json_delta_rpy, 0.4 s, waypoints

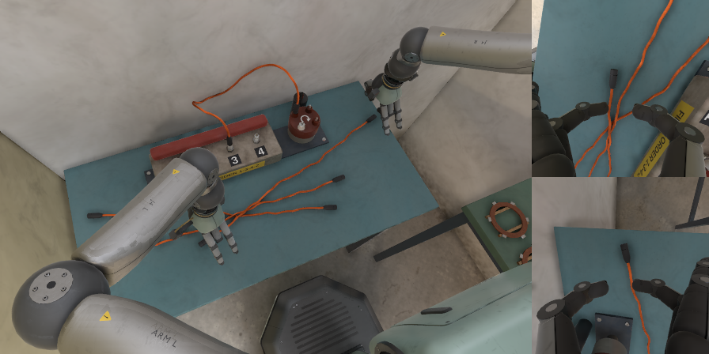R 659 -321 99, 14 -12 -98, -98 -13 -12, 29, tips 0 -24 129, 23 100 131, 0 22 131, -23 100 131. L 475 311 94, 0 13 -99, 95 31 4, 29, tips 0 24 129, 23 -102 129, 0 -22 130, -23 -102 129. Base. Camera 223 284 927, 36 -20 -91, -37 -93 5

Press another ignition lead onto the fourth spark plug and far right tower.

{"right": {"position": {"x": 1.7, "y": -26.5, "z": -46.4}, "rotation": {"roll": -12.1, "pitch": 5.0, "yaw": 6.7}, "grip": 0.22, "thumb": {"thumb_x": 0.0, "thumb_y": -0.4, "thumb_z": -0.2}, "index": {"index_x": 0.0, "index_y": 3.0, "index_z": -3.0}, "middle": {"middle_x": 0.0, "middle_y": 0.6, "middle_z": -0.4}, "ring": {"ring_x": 0.0, "ring_y": 3.0, "ring_z": -3.0}}, "left": {"position": {"x": -16.4, "y": 13.1, "z": -41.9}, "rotation": {"roll": 10.5, "pitch": 6.3, "yaw": -3.0}, "thumb": {"thumb_x": 0.0, "thumb_y": -0.1, "thumb_z": 0.1}, "index": {"index_x": 0.0, "index_y": -0.1, "index_z": -0.1}, "middle": {"middle_x": 0.0, "middle_y": -0.6, "middle_z": 0.1}, "ring": {"ring_x": 0.0, "ring_y": -0.1, "ring_z": -0.1}}, "base": {"forward": -0.1, "left": 0.0, "turn_left": 0.0}}
